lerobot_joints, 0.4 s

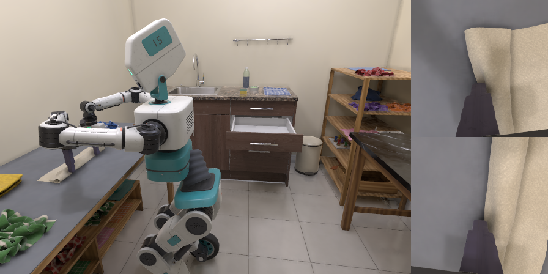R joints 100 26 -98 87 -80 87 -28, 498 -110 802, 0 0 -100, 100 -3 0, 0. L joints 101 24 -99 85 100 -87 148, 505 100 803, 0 0 -100, 100 -4 0, 0. Torso joints 201. Base. Camera -286 1062 1351, 13 -93 -35, -99 -13 -2
{"right_j1.pos": 100.4, "right_j2.pos": 26.2, "right_j3.pos": -98.4, "right_j4.pos": 87.2, "right_j5.pos": -80.2, "right_j6.pos": 86.9, "right_j7.pos": -28.1, "right_grip.pos": 0, "left_j1.pos": 100.6, "left_j2.pos": 24.0, "left_j3.pos": -98.7, "left_j4.pos": 84.7, "left_j5.pos": 100.1, "left_j6.pos": -86.6, "left_j7.pos": 147.6, "left_grip.pos": 0, "t1.pos": 200.9, "forward.pos": 0.0, "left.pos": 0.0, "turn_left.pos": 0.0}

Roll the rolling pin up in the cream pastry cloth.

{"right_j1.pos": 101.0, "right_j2.pos": 25.2, "right_j3.pos": -97.8, "right_j4.pos": 83.9, "right_j5.pos": -79.7, "right_j6.pos": 88.0, "right_j7.pos": -30.2, "right_grip.pos": 0, "left_j1.pos": 101.0, "left_j2.pos": 22.8, "left_j3.pos": -98.0, "left_j4.pos": 81.5, "left_j5.pos": 100.6, "left_j6.pos": -87.7, "left_j7.pos": 145.7, "left_grip.pos": 0, "t1.pos": 200.9, "forward.pos": 0.0, "left.pos": 0.0, "turn_left.pos": 0.0}
